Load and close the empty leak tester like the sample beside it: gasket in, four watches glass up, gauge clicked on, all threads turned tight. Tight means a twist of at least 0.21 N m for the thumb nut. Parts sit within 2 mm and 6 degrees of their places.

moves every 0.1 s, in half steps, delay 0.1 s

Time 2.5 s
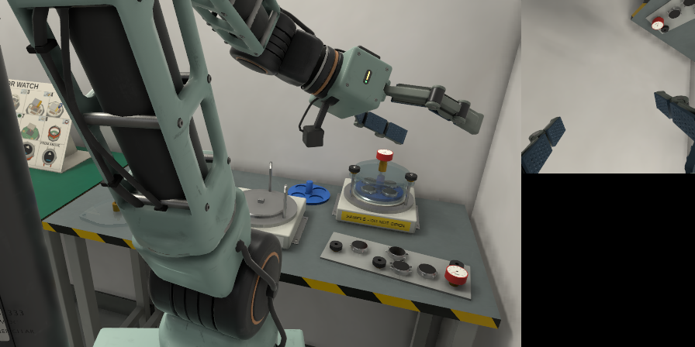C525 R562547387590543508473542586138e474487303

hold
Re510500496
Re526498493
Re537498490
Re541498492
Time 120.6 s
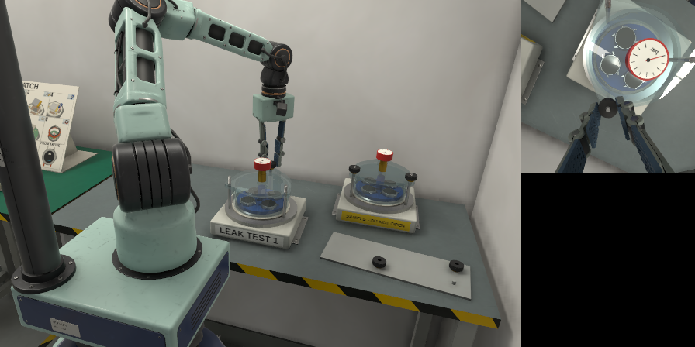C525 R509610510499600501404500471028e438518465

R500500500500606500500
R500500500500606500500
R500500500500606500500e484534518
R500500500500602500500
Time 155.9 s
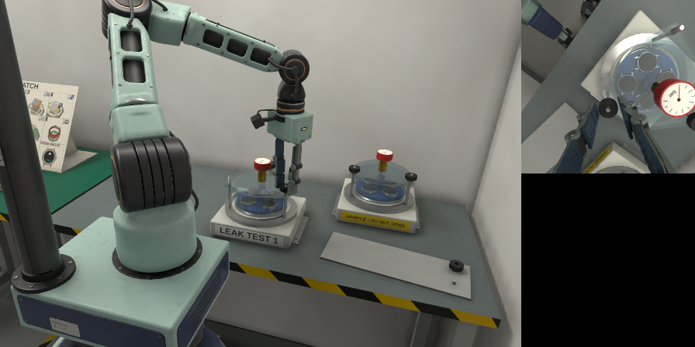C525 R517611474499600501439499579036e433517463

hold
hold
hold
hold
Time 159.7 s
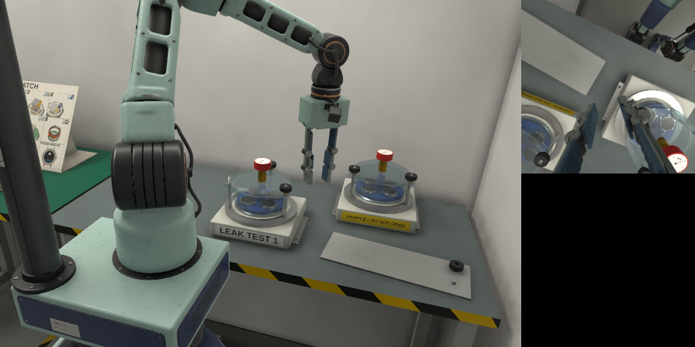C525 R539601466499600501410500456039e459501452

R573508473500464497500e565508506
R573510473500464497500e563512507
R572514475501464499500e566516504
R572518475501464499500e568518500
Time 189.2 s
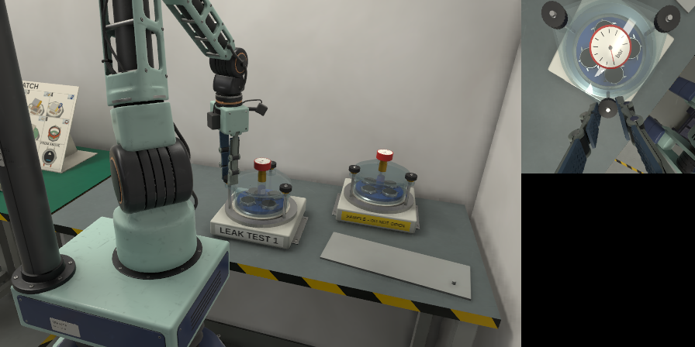C525 R482610485499600501523501403028e446487426

R500500500500602500500e467510511
R500500500500604500500
R500500500500602500500
R500500500499602499500
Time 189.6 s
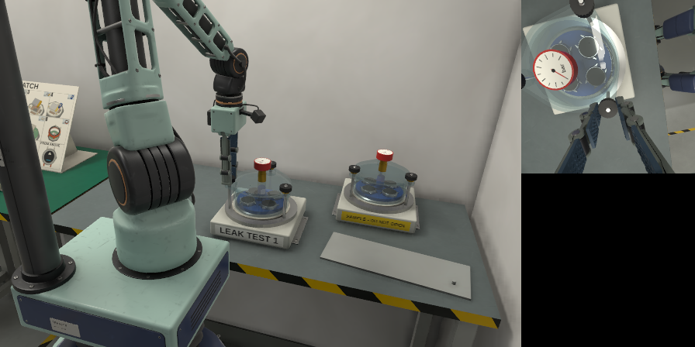C525 R482611485499600501457500410028e439489429

R500500500499604499500
R500500500500604500500
R500500500500602500500
R500500500499602499500e445534526
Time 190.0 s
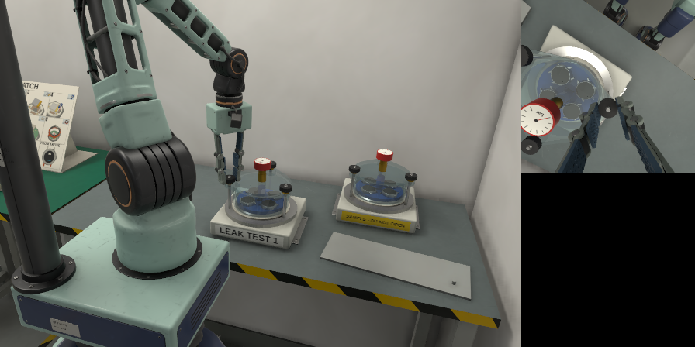C525 R482611485499600501403499474028e430493432

R500500500499604499500
R500500500500604500500
R500500500500604500500
R500500500500600500500
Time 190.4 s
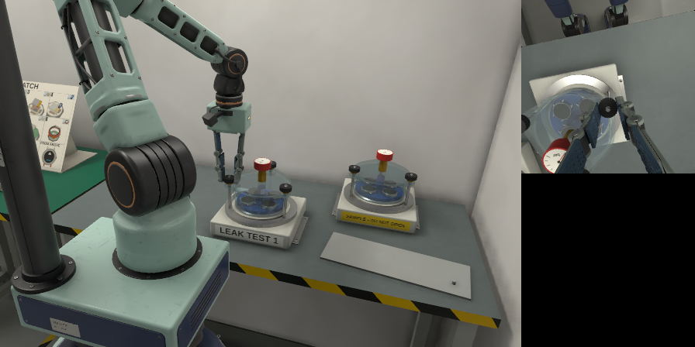C525 R482611485499600501408498540028e420501438

R500500500499578499500
R500500500499550501500
R500502500499524501500
R500502500500508500500
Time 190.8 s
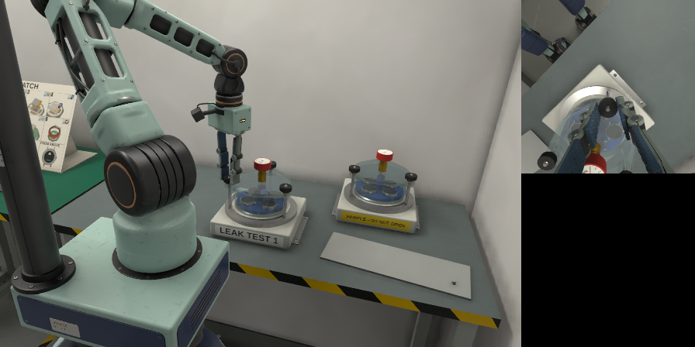C525 R482611485499600500431499573029e415506441

hold
hold
R500502500500500500510
R500502500500500500508
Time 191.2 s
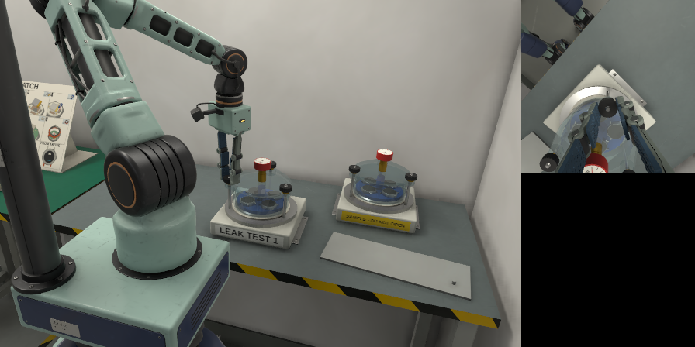C525 R482611485499600501432499573030e415506441

hold
hold
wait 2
R501480501500498500500e487510501
R503462503500494500500e480514502
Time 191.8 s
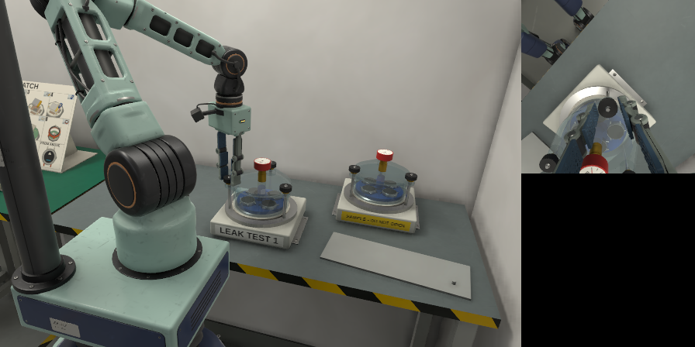C525 R482611485499600501432499573037e414507441

R508456509500482500500e497500500
R516458515500470500500
R522458518500464500500
R520460519500462500500
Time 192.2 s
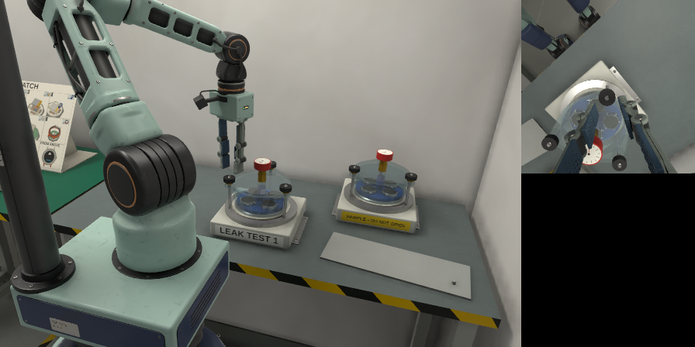C525 R485601487499600501421499561037e416505440

R522464521500462500500
R523466522500462500500
R526472522500464500500
R527478524500462500503
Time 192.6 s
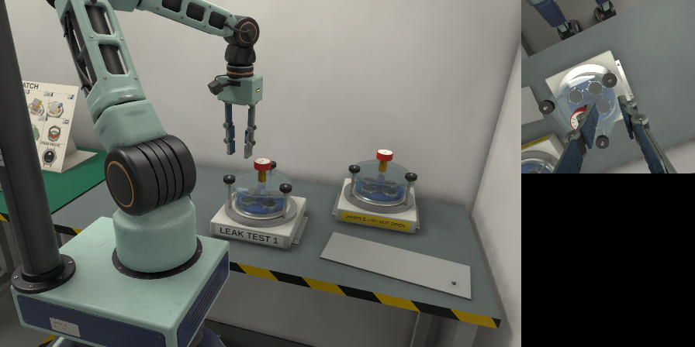C525 R490592492499600501406499533037e423501440

R530486527500462500500
R533492530500462500500
R534500531500462500500
R531506531501462499500
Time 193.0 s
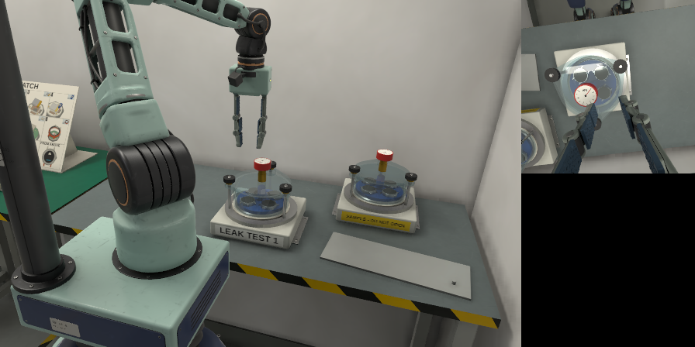C525 R496590498499600500400499508040e432500445

R530514530501462499500
R529520525501464499500
R526526522500464500500
R523532522501462501500
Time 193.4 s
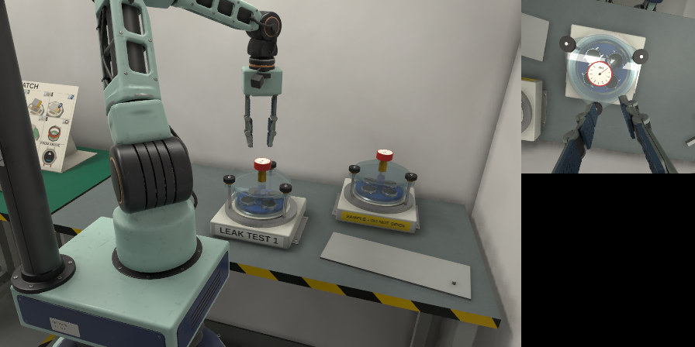C525 R503594504500600500402500480040e438502450

R522538521503462500500
R520538519501464499500
R519540518501466499500
R518544516501468499500
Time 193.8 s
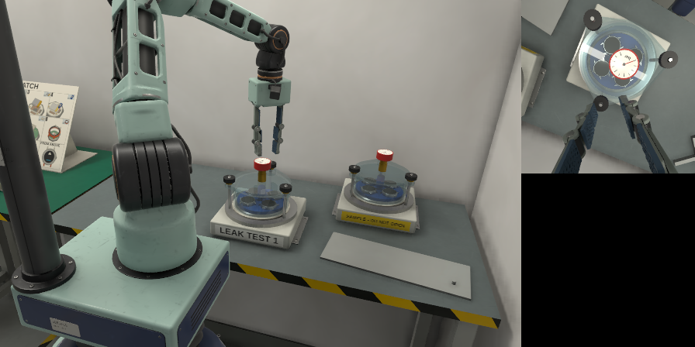C525 R507601508499600500412500453040e444505455

R512542510501480499500e510520520
R504536504500492500500e502518517
R500522500
hold
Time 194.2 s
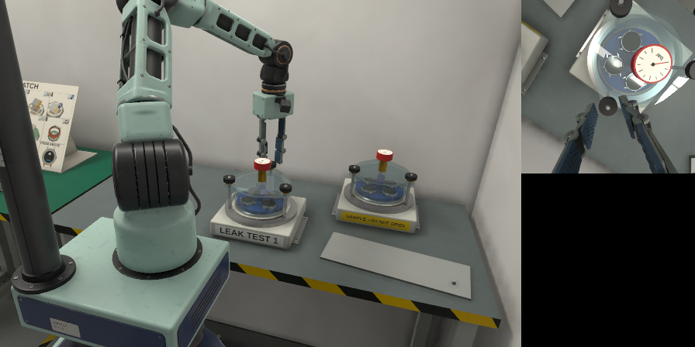C525 R509610510500600500418500442040e446509459

hold
R500500500501500499478
hold
hold
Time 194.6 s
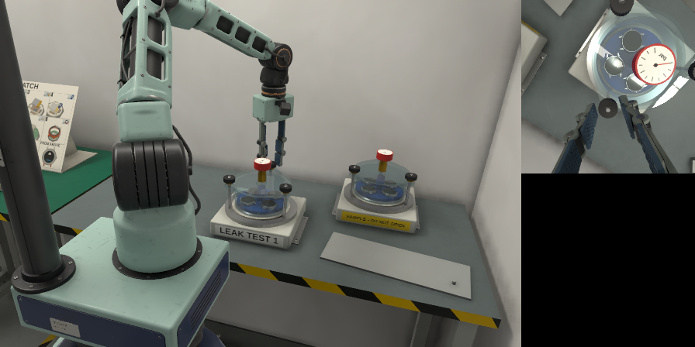C525 R509610510500600501418501442031e446508459

hold
hold
hold
hold
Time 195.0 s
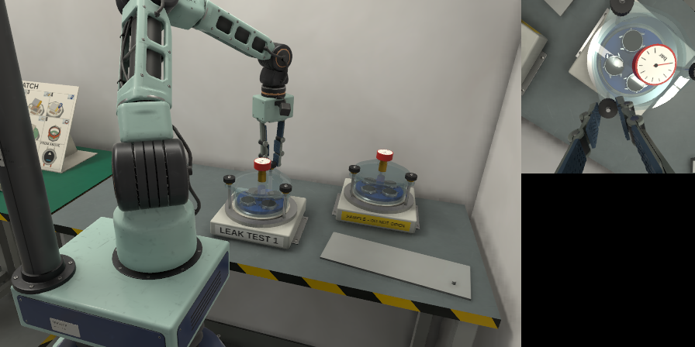C525 R509610510500600501418501442029e446508459

hold
R501500501500530500500
R501500501501562501500
R501500501500574500500
R501500501500578500500
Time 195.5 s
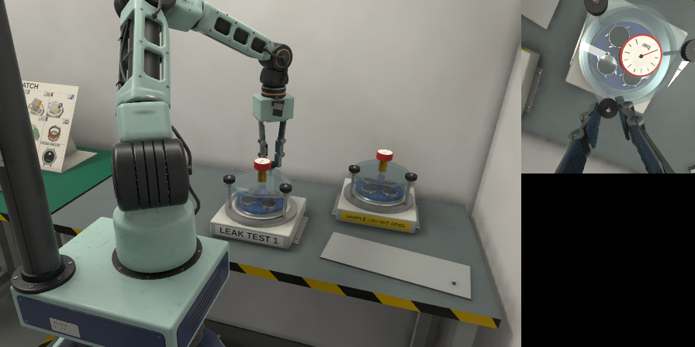C525 R509610510500600501403500475029e443511460

R501500501500580500500e479526516
R501500501500580500500
R501500501500580500500
R500500500500578500500
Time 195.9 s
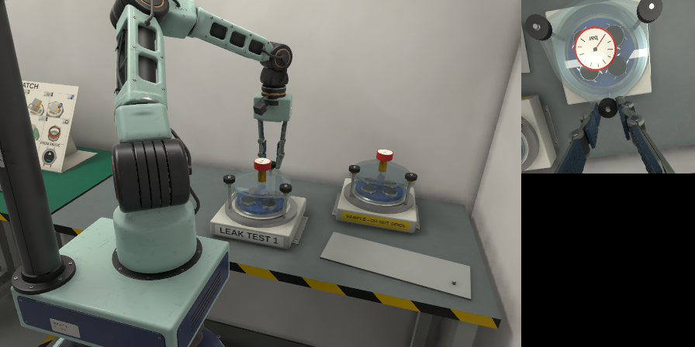C525 R509610510499600501408499539029e440516463

R500500500500564500500
R500500500500542500500
R500500500500522500500
hold
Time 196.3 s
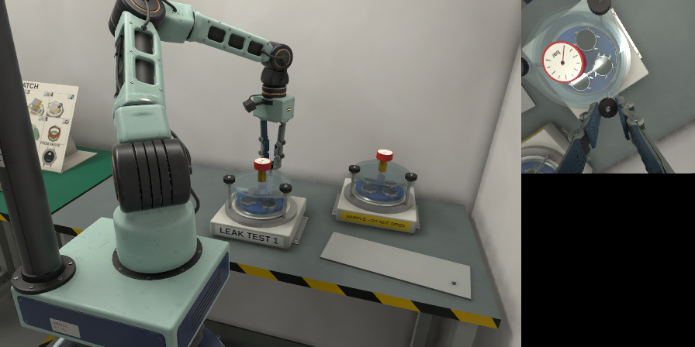C525 R509610510499600501421499561028e438518465

hold
R500500500500504500510
R500500500500504500508
hold
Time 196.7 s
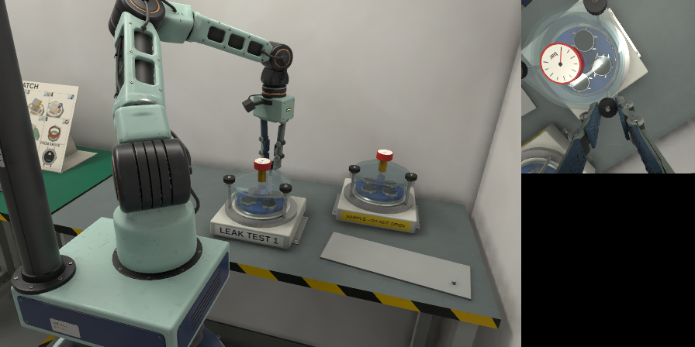C525 R510610510499600501422499562034e438518465

hold
hold
hold
R499482499500498500500
R499462496500494500512e493486490
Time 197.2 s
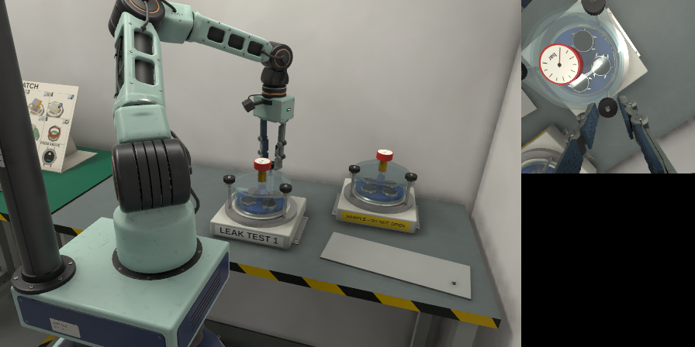C525 R509610510499600501422499563037e438518464

R495444488500484500500
R492438483500474500524
R490432477500468500500
R490432474500466500518
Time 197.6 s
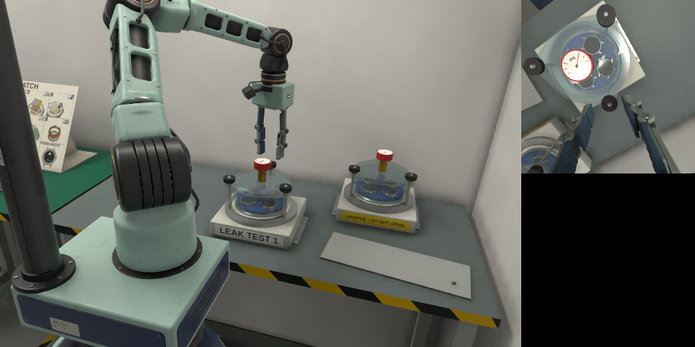C525 R508598507500600501414499551060e436510458

R488432473500464500500
R487436471499464501518
R486446467497464500500
R483462464497466500511
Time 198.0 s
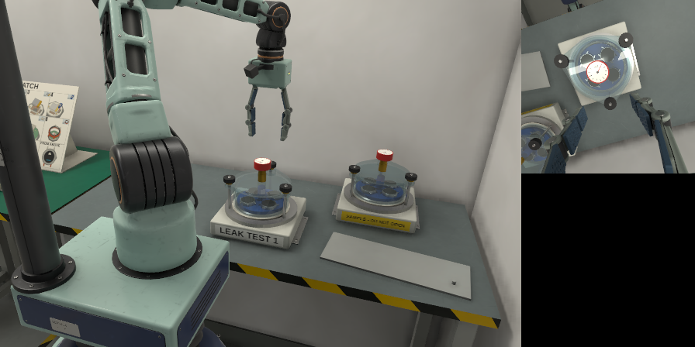C525 R505582500500600501403499522084e436500447

R483478464499474501500
R487490471500482500500
R494498484500490500500
hold
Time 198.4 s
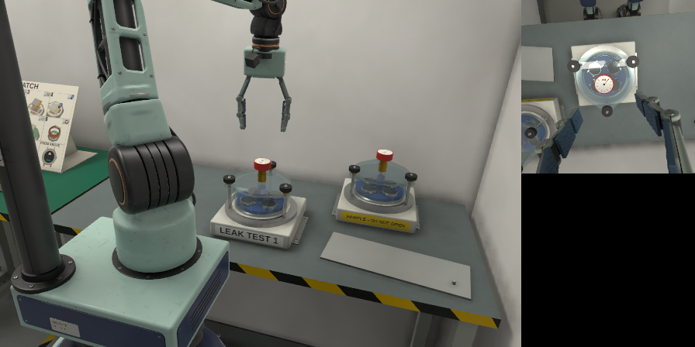C525 R503579494500600501400500508090e435495439

hold
hold
hold
hold
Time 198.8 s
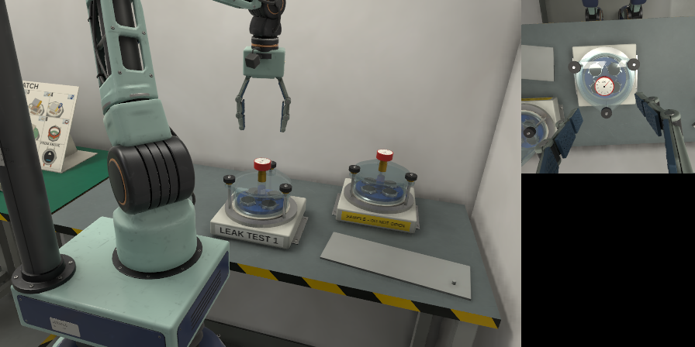C525 R502580494499600501400499507090e435495439

hold
hold
hold
hold
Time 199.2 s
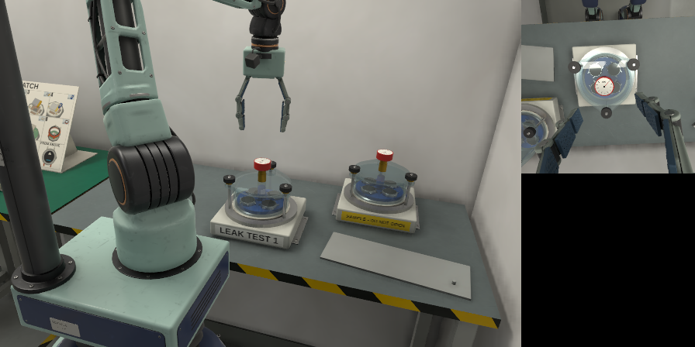C525 R502580494499600501400499507090e435495439

hold
hold
hold
hold
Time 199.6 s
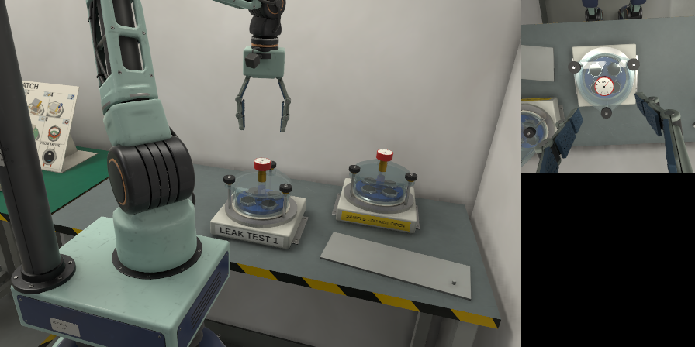C525 R502580494499600501400499507090e435495439

done
